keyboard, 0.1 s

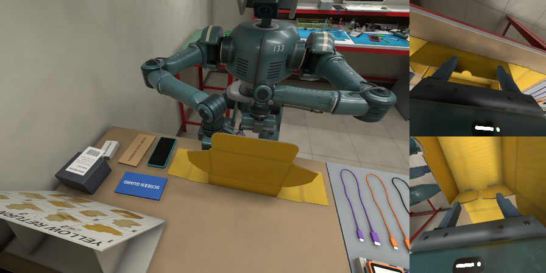R 18 513 430, 2 100 9, -24 10 -97, 81. L 170 538 486, -6 97 -25, 98 1 -19, 89. Base. Camera 606, -2 71 71, 100 2 0

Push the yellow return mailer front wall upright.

R> d1 f1 w2 k2 j1 L> s1 x40
